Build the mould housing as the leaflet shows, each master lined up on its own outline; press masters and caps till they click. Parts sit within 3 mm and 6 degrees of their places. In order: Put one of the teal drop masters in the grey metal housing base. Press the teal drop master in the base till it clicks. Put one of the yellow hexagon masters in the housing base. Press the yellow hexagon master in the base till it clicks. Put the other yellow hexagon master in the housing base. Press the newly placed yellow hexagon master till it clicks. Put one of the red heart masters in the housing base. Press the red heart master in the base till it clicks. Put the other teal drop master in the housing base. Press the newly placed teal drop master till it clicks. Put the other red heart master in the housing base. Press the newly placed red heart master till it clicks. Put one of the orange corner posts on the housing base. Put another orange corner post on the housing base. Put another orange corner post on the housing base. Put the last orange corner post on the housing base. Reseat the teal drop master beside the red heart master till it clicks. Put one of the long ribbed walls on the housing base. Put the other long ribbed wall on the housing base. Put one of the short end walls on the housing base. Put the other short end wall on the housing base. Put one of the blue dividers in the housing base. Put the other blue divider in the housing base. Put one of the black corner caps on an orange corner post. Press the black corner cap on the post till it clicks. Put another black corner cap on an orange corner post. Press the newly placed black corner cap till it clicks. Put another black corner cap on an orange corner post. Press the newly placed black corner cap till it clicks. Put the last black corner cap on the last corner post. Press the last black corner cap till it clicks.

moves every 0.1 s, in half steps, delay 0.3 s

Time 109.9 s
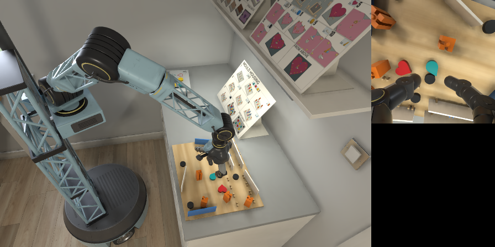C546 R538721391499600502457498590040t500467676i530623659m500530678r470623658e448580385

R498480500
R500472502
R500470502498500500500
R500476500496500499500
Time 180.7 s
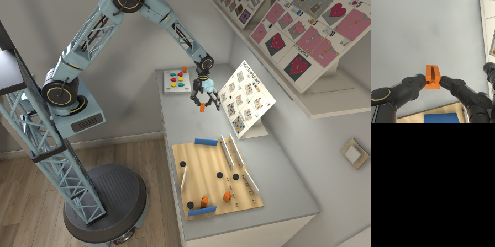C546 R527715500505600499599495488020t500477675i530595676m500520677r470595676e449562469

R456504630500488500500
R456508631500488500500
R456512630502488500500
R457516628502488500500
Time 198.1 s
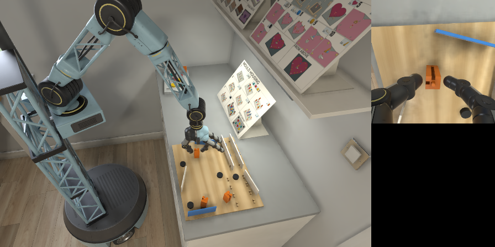C546 R519730423505600500599495511036t500469676i530625657m500529678r470624657e452563426

Rt500505500m500495500
Rt500505500m500495500
Rt500505500m500495500
Rt500505500m500495500
Rt500505500m500495500
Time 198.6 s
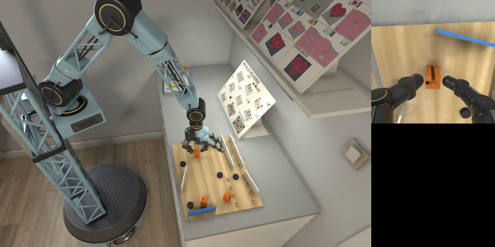C546 R519730423505600500599495511033t500471676i530625657m500527678r470624657e452563426

Rt500502499m500496499
Rt500507497i500495504m500489495r500495504
Rt500512495i500493506m500481492r500493506
Rt500513495i500492506m500480492r500492506
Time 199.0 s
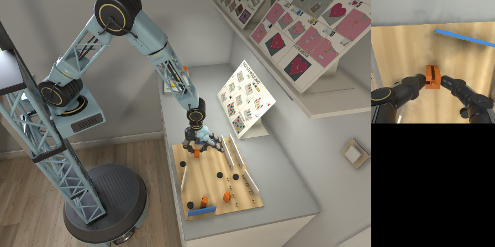C546 R519730423505600500599495511022t500476676i530625657m500522679r470624657e452563426

R500492500t500513495i500492506r500492506
R500480500i500492506r500492506
R498464510i500492505r500492505
R497448524i500492505r500492505
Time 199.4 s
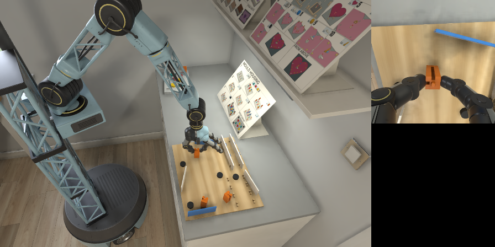C546 R519730423505600500599495511020t500477675i530617663m500520677r470617663e452564426

R496440552i500492505r500492505
R494440583i500492505r500492505
R489448610i500492505r500492504
R488456624i500491504r500491504
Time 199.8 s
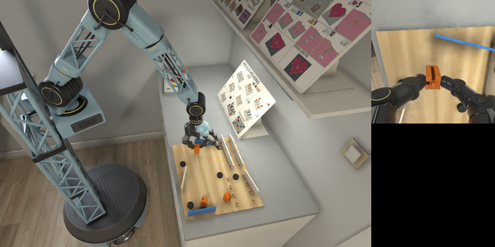C546 R518722426506600500599494511020t500477675i530607669m500520678r470607669e448559427

R487466630
R488476633
R488484635
R486492634
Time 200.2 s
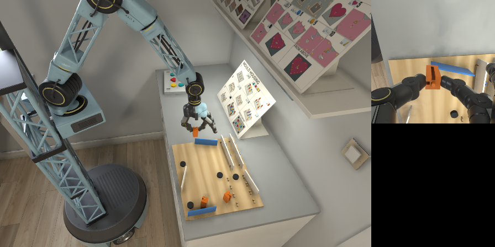C546 R516713445506600500599494511020t500477675i530599675m500520678r470598674e442552440

R486496634502500500500
R487498637
R487498637
R485500636
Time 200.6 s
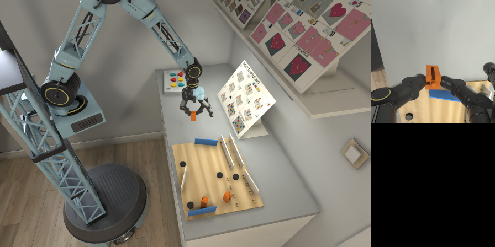C546 R514709472505600500599495511020t500477675i530595676m500520678r470595676e439550455

R486500634
R488500635e500518564
R488502635
R486506634
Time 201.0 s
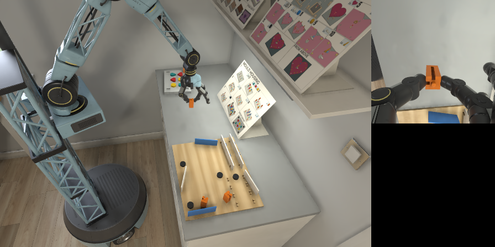C546 R510709503505600500599495511020t500477675i530595676m500520678r470595676e438552469

R485510636
R486516634
R488522633
R487530628
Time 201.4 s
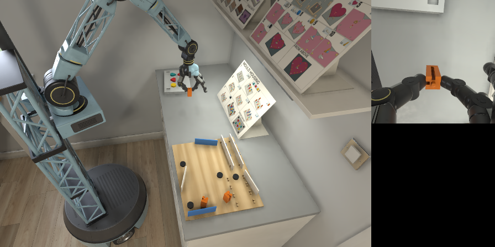C546 R508710527505600500599495511020t500477675i530595676m500520678r470595676e437556483

R488538614
R491544592
R495544560
R497542530
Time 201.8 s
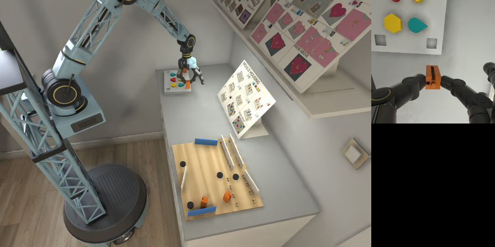C546 R505714553505600500599495511020t500477675i530595676m500520678r470595676e438565499

R498530510
R500514500
hold
hold
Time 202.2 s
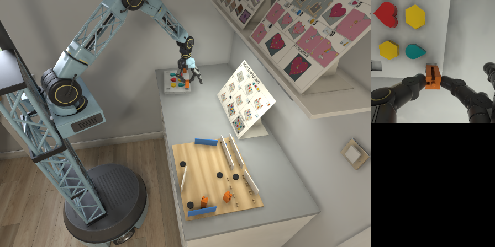C546 R504723568505600500599495511020t500477675i530595676m500520678r470595676e440574509

hold
R498504500500502498500
R498508500498502498500
R498508500498500498500
R500506500
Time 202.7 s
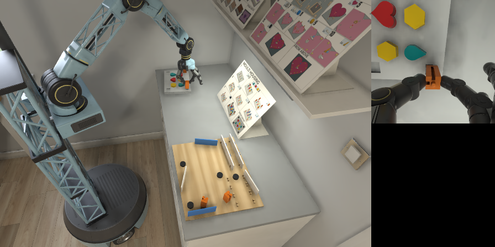C546 R503725568505600500599495511020t500477675i530595676m500520678r470595676e440575510

R500506498
R500506500
R500508500
R500506500
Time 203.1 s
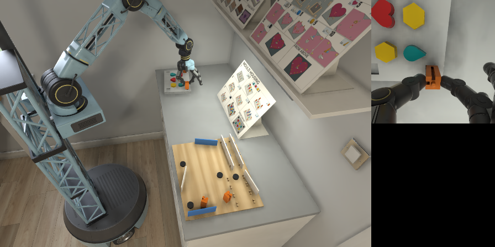C546 R503726568507600500599493510020t500477675i530595676m500520678r470595676e440575511

R500508500
R500510500
R500506500
hold
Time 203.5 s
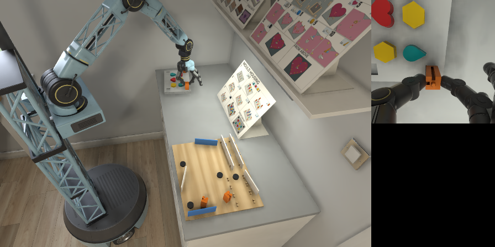C546 R503727568507600500599493510020t500477675i530595676m500520677r470595676e440576511

hold
Rt500506498m500490497
Rt500500501m500499500
Rt500499500m500501500
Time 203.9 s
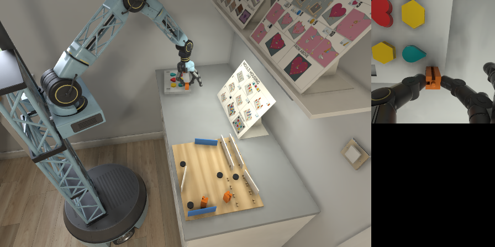C546 R503729568507600500599493510020t500477675i530595676m500520678r470595676e440576512

hold
Rt500499499m500500499
Ri500502499m500501499r500502499
Rt500495500i500504498m500505500r500504498
Rt500493500i500516492m500506500r500516492
Rt500495500i500520489r500520489
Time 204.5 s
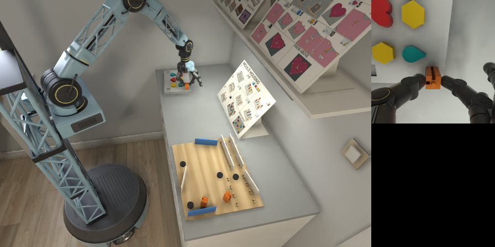C546 R503729568507600500599493510024t500475676i530595676m500523678r470595676e440576512

Rt500498500i500516490r500516490
Ri500514490r500514490
Ri500510492r500510492
hold
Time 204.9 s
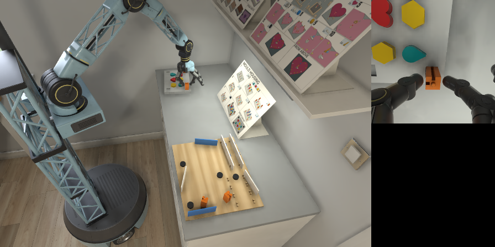C546 R503729568507600500599493510035t500470675i530609669m500528678r470609669e440576512

Ri500502498r500502498
Ri500504496r500503497
R500498500r500504496
R500486500
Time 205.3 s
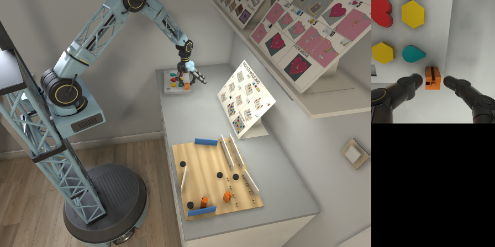C546 R503729568507600500599493510036t500469675i530622659m500529678r470622659e440576512

R500470498
R504462484500502500500
R508466465500506500500
R517472436500510500500e503470458
R521478406500514502500
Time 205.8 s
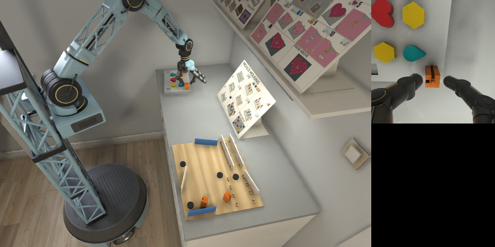C546 R503726568507600500599493510036t500469675i530621660m500529678r470622660e439575511

R528484383500516502500
R531492372500518502500
R532498368500518500500
R531500363500520500500
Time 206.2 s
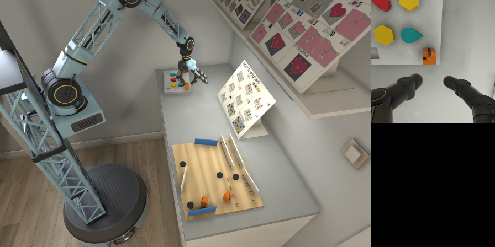C546 R506720556507600500600493504036t500469675i530621660m500529678r470622660e439568503

R531500363500520500500
R531500365500520502500
R533500366500520502500
R533500366500520502500
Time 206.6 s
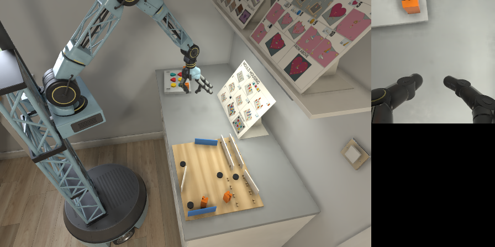C546 R513719530507600499599493491036t500469675i530621660m500529678r470622660e442563491

R533500366498520500500
R530500367498518500500
R531500365500518500500e518498430
R531500365500520500500e518502428
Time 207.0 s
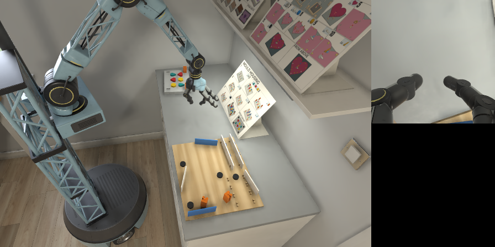C546 R518719506506600499598494479036t500469675i530621660m500529678r470622660e446561478

R533500364500520500500
R530500367500520500500
R530498365500518500500
R531500365500520500500
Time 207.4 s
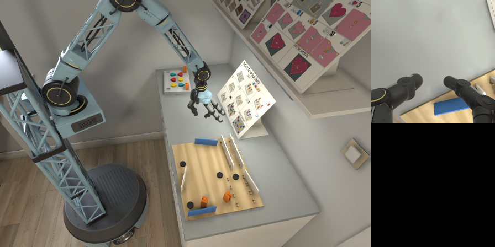C546 R526719475505600498593494465036t500469675i530621660m500529678r470622660e449561464

R533500366500520500500
R532500368498520500500
R531498365498518500500
R531500365500518500500
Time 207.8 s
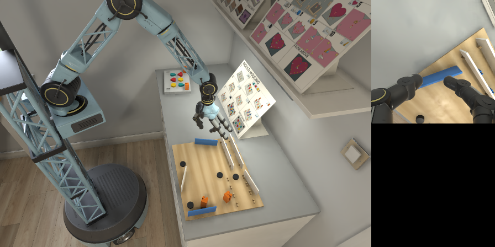C546 R532719448505600497588495452036t500469675i530621660m500529678r470622660e453562451

R531500365500520500500
R531500365500520500500
R530500367500520498500
R530502367498518498500e518536430
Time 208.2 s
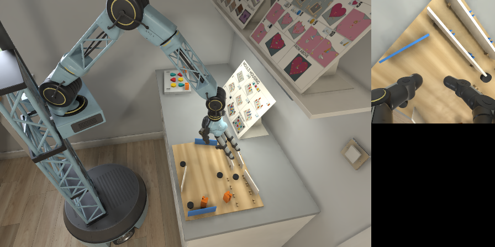C546 R538719425504600496581495442036t500469675i530621660m500529678r470622660e457567439

R533504366498518500500e519542433
R532506370500518500500
R529508380500518498500
R523508397498516498500
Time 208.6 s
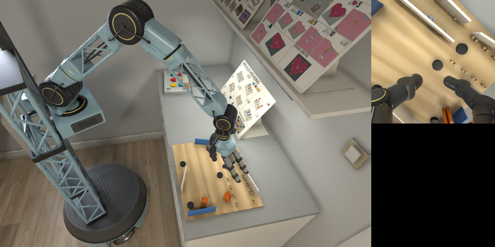C546 R546719394503600496572495430036t500469675i530621660m500529678r470622660e461573425

R517508426498512498500
R511508453
R505506477
R502502492498502500500
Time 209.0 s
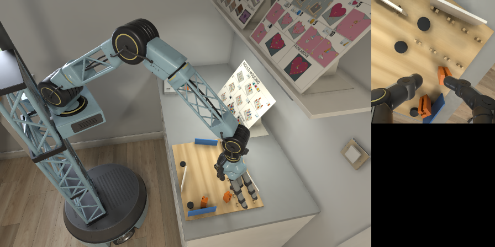C546 R551720372503600497563496423036t500469675i530621660m500529678r470622660e465583413

hold
R500498502500500500500
hold
hold
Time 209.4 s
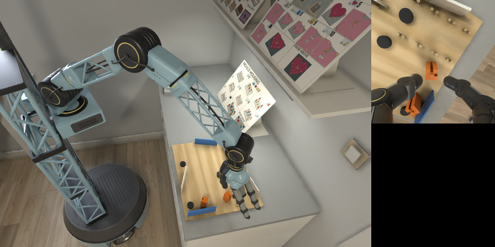C546 R553722363503600496560495420036t500469675i530621660m500529678r470622660e466587410

R498510502
R496522499
R497534497
R498538498
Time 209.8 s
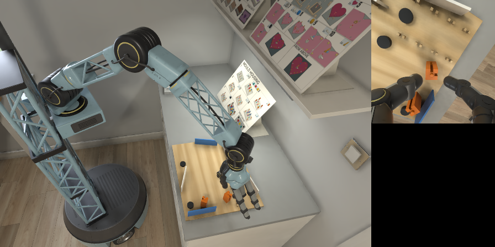C546 R553722363503600496560495420036t500469675i530621660m500529678r470622660e466587410

R498532502
R500520502
R500508500
hold
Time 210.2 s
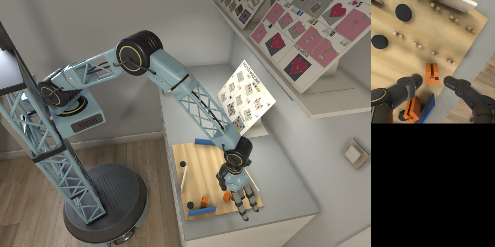C546 R553728363503600496560495420036t500469675i530621660m500529678r470622660e468590409

hold
hold
Ri500503497m500499500r500503497
Rt500504500m500496500
